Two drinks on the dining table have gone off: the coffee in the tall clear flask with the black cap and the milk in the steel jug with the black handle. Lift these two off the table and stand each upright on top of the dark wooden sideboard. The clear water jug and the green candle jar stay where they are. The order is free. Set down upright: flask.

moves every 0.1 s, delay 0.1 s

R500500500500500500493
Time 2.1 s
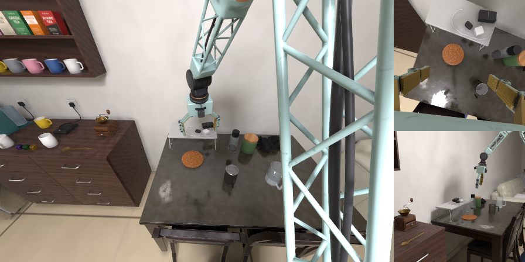C538 R502623408503598518599494515176e525460309

R507501503500507502500
R518503508499517505480
R530506515498527508500
R538507519497535510483
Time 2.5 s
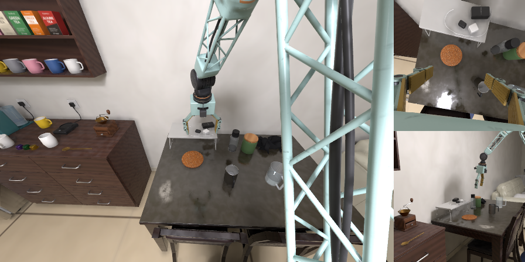C538 R509624411501599516600501492156e529461313

R543508520496539510500
R545508521497539510484
R544509521497538510500
R544508521497538510484
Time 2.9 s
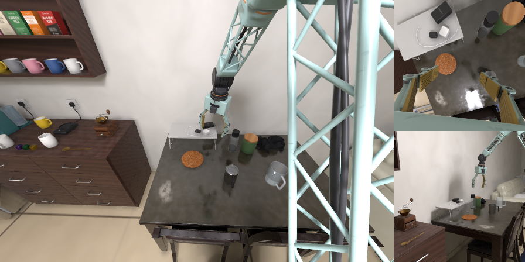C538 R525627418494599512582512444131e538464319

R544508520497537509500
R545508520497536509492
R544508521498534509500
R544508521498533508500
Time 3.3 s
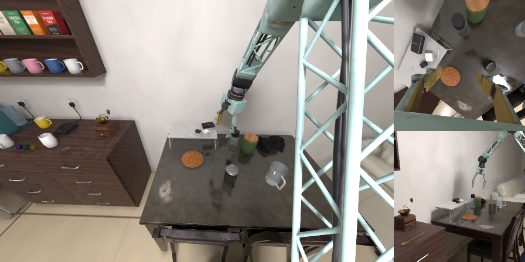C538 R544630427485598512537517409114e551469327

R544509521498532508500
R543511522498530508500
R543513522498528508500
R542514522498527507500
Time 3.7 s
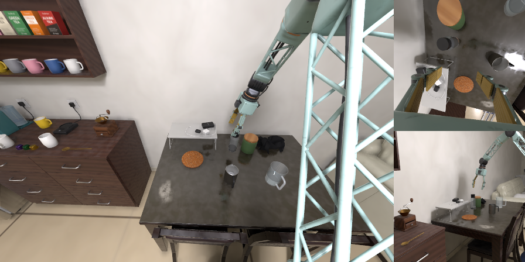C538 R565635437478596516485513402114e567476336

R540517523498525507500
R538520524499523507500
R532525523499520506500
R524529521498516505500
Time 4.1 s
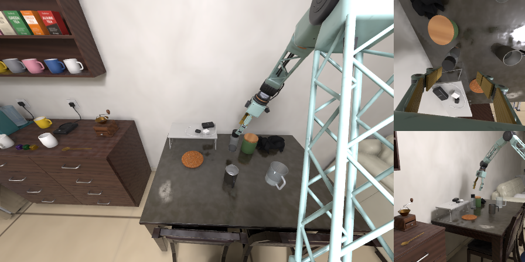C538 R581644447474594520451505413114e579486345

R514529518498512504500
R507524513499508503500
R502514507501505501500
R499507503
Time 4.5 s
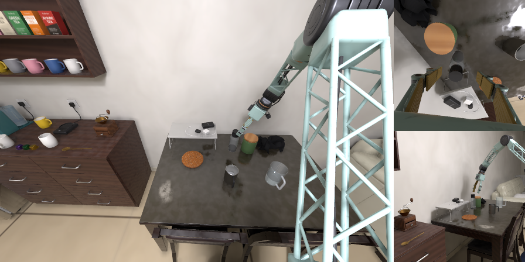C538 R586654452471593520440499420114e584495352

hold
R499499500
hold
R500500500500500500500
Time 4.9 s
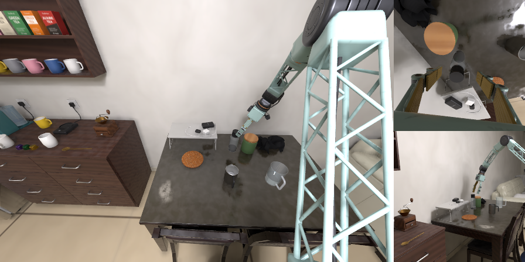C538 R585654453472593522439500420114e584494352

R499503501
R497512503
R495523506
R493533508
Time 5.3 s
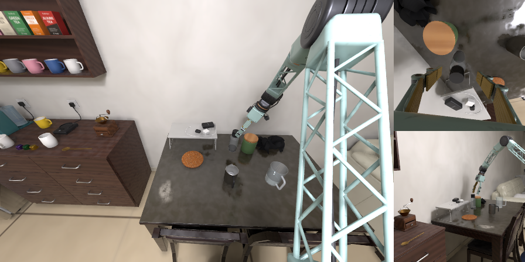C538 R585657453472593521439500420114e584495353

R491538509500501500500
R490540509
R491539510
R493534508
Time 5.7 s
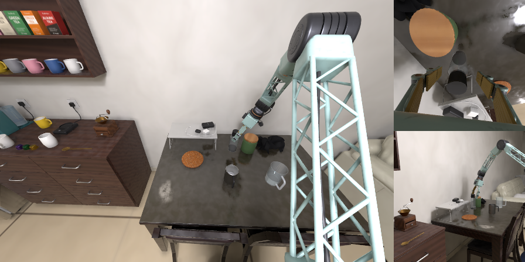C538 R580675458472594521439499421114e583508364

R494528507
R495520505
R496514503
R499506502
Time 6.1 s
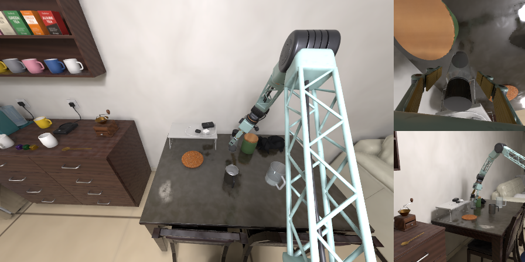C538 R578684460472594521439499421114e583514369

hold
R500500500
R500500499500500500460
R500500500500500500460
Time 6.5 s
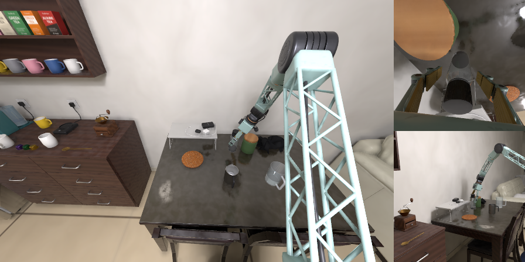C538 R578685460472593521439500421114e583515369

R500500500500500500460
R500500500500500500460
R500500500500500500460
R500500500500500500460
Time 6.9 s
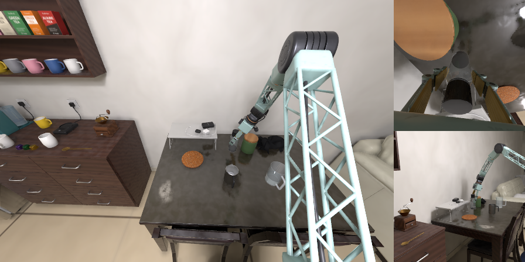C538 R578685460472594521439500421076e583515369

R500500500500500500460
R500500500500500500490
R500498500500500500490
R500491500500500500490
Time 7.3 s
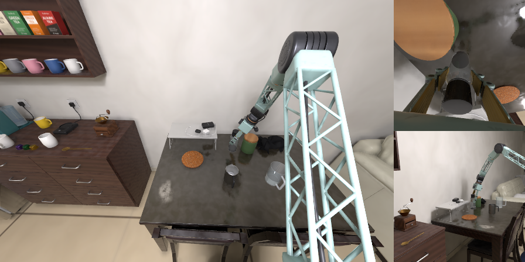C538 R578685460472594521439500421071e583515369

R500482500
R500471500
R500463500
R499455498
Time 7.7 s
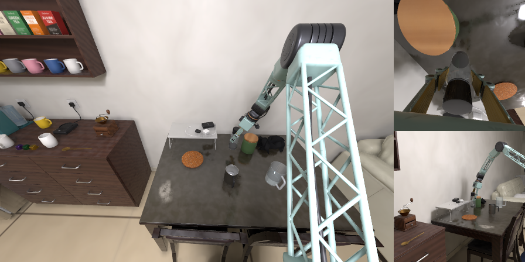C538 R578675460472594522439500421071e582508365

R496450497
R491450493500499500500
R485452489500498500500
R479456484499497500500
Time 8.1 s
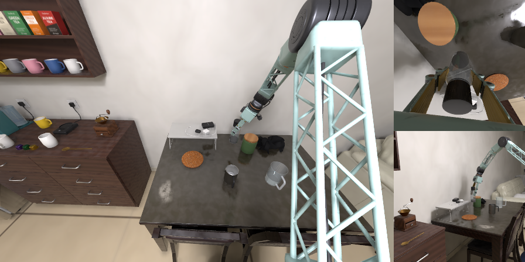C538 R575656458472593522439501421071e579498357

R474460480499496501500
R469466477499495501500
R468470476499495501500
R471476478499496501500
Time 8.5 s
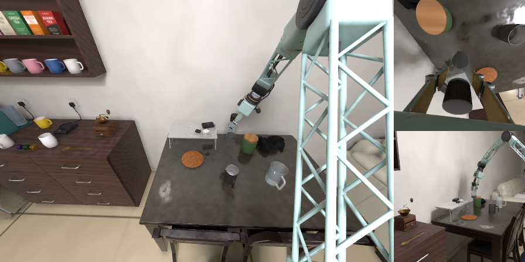C538 R564640450471593521443501418071e571485346

R477481482498497501500
R488490490
R496497497
R499501500499499501500
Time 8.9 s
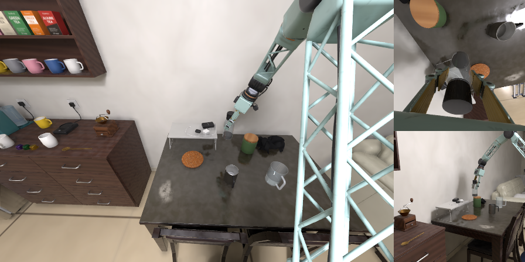C538 R556634444471594519446500416071e566478339

hold
R500499500
R500500501501500500500 B500505500
B500514500
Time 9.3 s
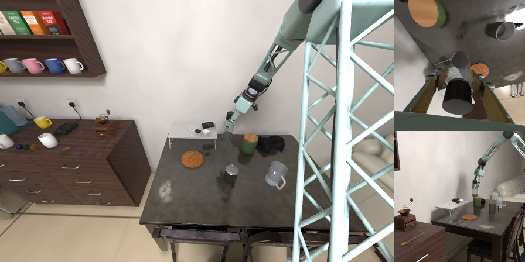C538 R556634444470594519446500416071e566479339

R499499500 B500524500
B500532500
B500540500
B500548500
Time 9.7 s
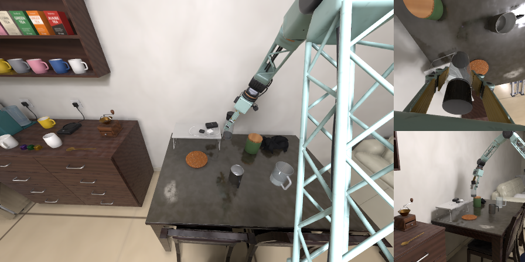C538 R556634444470593519446500416071e566478339

B500554500
B500559500
B500563500
B500565500
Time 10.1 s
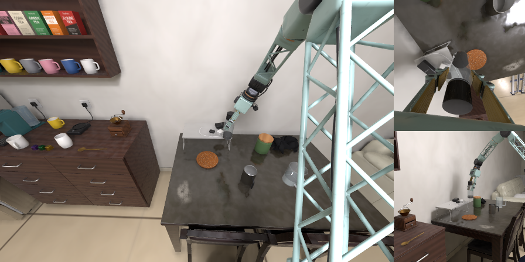C538 R556634444470593519446500416071e566478339

B500566500
B500566500
B500565500
B500563500
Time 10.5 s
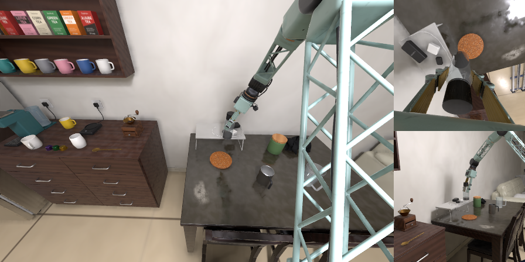C538 R556634444470593519446500416071e570478339

B500559500
B500553500
B500546501
B500539500
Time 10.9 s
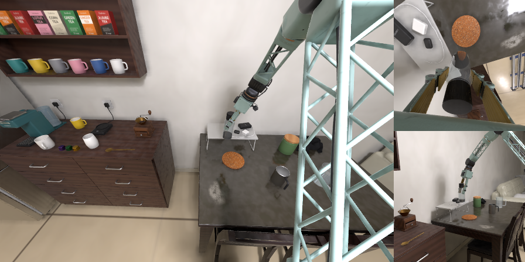C538 R556634444470594519446500416071e566478339

B500532500
B500523500
B500513500
hold
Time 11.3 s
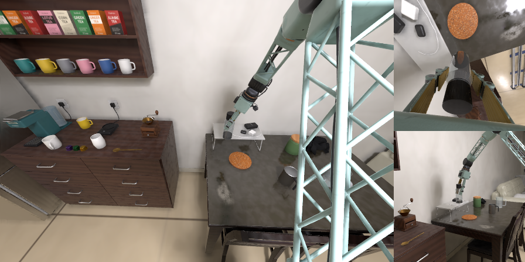C538 R556634444471594519446500416071e566478339

hold
hold
hold
hold
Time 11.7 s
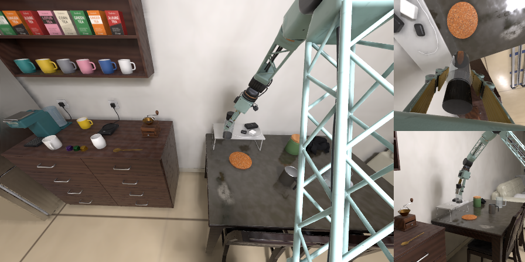C538 R556634444470593519446500416071e566478339

R487499499
R472499498
R457500496
R449500495
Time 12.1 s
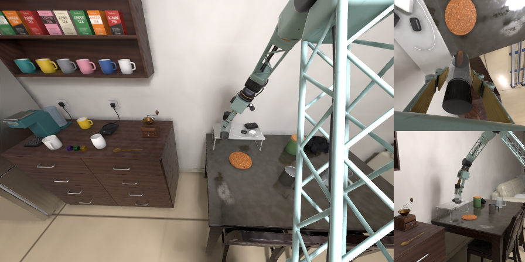C538 R549634443470593519446500416071e563478339

R441500496
R436499495
R432499495500501501500
R432499495
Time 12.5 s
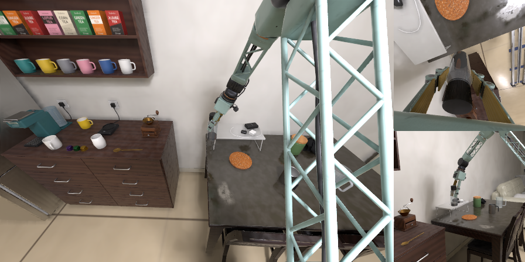C538 R519635442471594519445501416071e546476338

R432499495
R433499495
R433499495500501502500
R432499495
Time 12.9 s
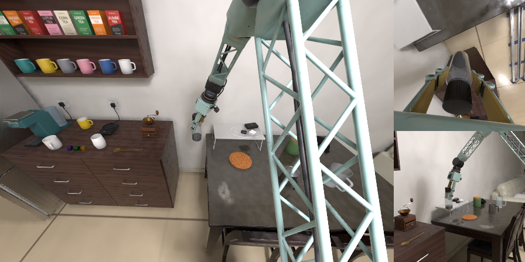C538 R490635440472594520444501417071e530477337

R432500495
R433500495500501501500
R433500497
R432500497501501502500
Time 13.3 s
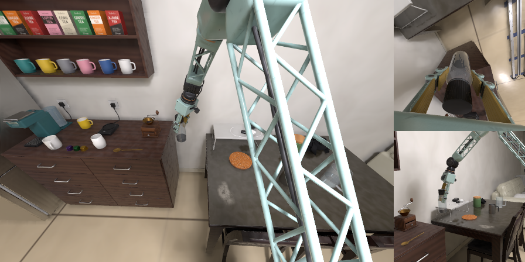C538 R462635438473594519443500418071e514480336

R432499498501502502500
R432499498501502502500
R432500500501502502500
R432500502501502502500
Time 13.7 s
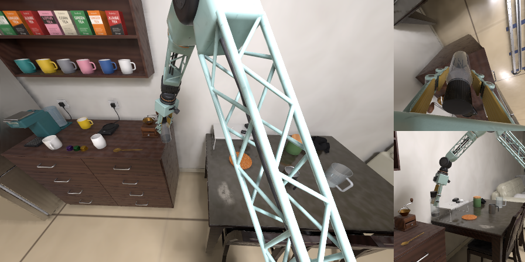C538 R436635438473594520441500419071e502483336

R432500504501503502500
R432500506501504502500
R432501509501504502500
R433500512502504502500
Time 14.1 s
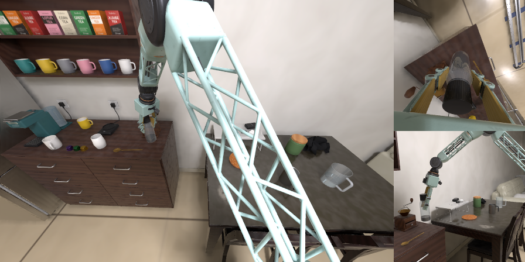C538 R407635440474594521437500423071e486492338

R434501517502505502500
R435502520502505502500
R438507522503505503500
R441512521503506503500
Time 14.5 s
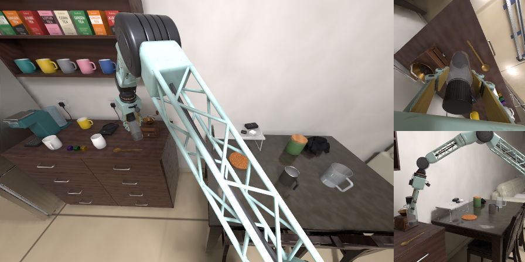C538 R377637448477595522431500428071e464513343

R452518517503506503500
R464523512503504503500
R479523507503503503500
R489519503502503502500
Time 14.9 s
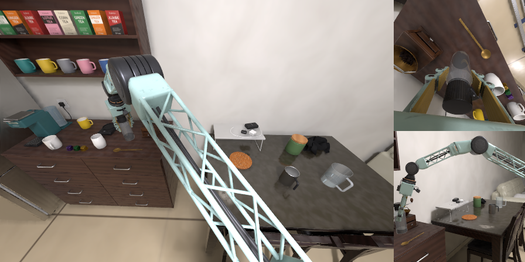C538 R361644453478594525426500433071e455528347

R497511501
hold
hold
hold
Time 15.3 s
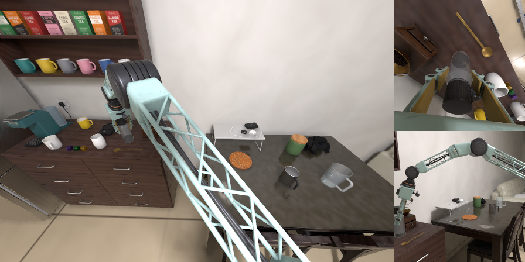C538 R359648454477594527425500434071e452531347

hold
hold
hold
R501499500
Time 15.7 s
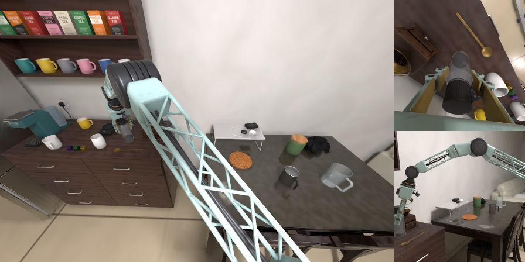C538 R359649454477594527425500434071e452531347

hold
hold
hold
hold
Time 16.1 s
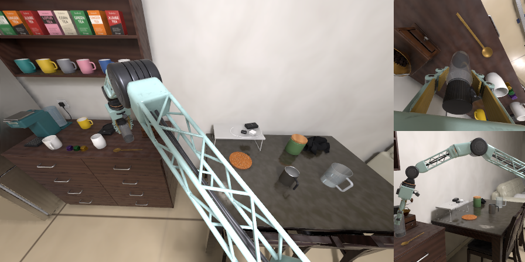C538 R360649454477594527425500434071e453531347

R500501500
R500503500
R500505500
R500505500
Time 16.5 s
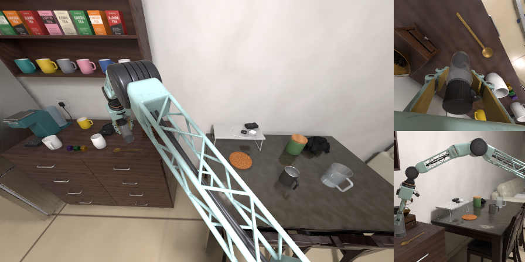C538 R360650454477594527425500434071e452532347

R500504500
R500504500
R500504500
R500505500
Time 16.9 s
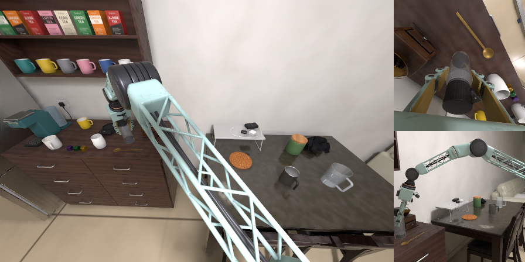C538 R360652454477594527425500434071e452533348

R501505500
R501505500
R500499500
R500499500
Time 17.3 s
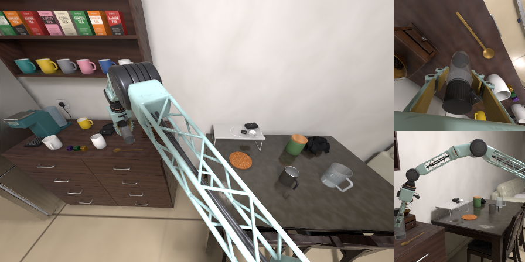C538 R360653454476593526425499434071e452533348

hold
hold
hold
hold
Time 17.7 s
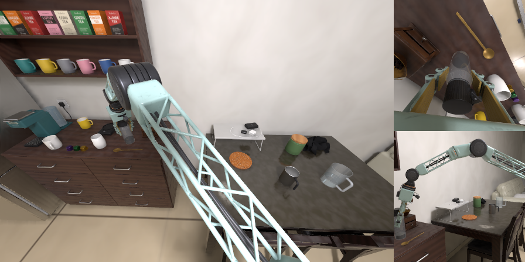C538 R360653454477594527425500434071e452533348

R500500500500500501540
R501500500500500500540
R501500500500500500540
R500500499500500500534
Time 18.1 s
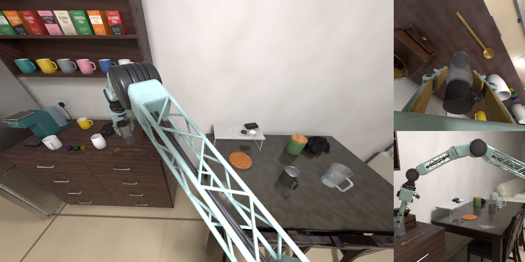C538 R360653454477594527425500434087e452533348

R500500500
hold
R504497496
R512489486
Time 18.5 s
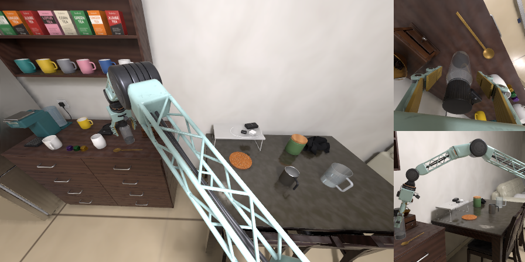C538 R360653454477594527425500434114e452533348

R522478475
R530470467
R537469462
R543470461
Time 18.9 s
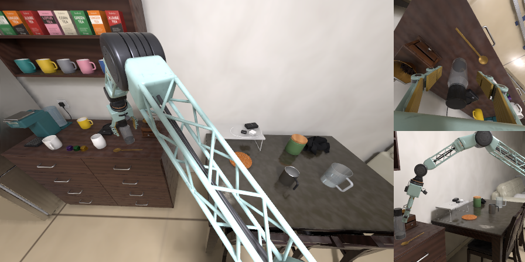C538 R372642441475593528425500434114e462509337

R550475463498502498500
R558484469497503498500
R563493476497504498500
R566501483497505497500
